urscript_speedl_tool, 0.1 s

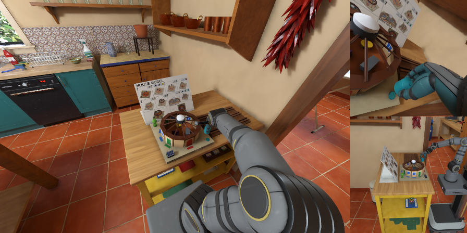R 184 486 456, 0 100 3, 26 -2 97, 28, tips 13 20 106, 18 62 106, 3 61 107. Base. Camera 614, 0 65 76, 100 0 0

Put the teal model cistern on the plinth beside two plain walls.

speedl(in_tool([-0.035, 0.014, 0.168, 0.00, 0.00, 0.00]), a=5)
rq_move(213)
set_thumb([0.000, 0.000, 0.000])
set_index([0.000, 0.000, 0.000])
set_middle([0.000, 0.000, 0.000])
set_base([0.000, 0.000, 0.00])
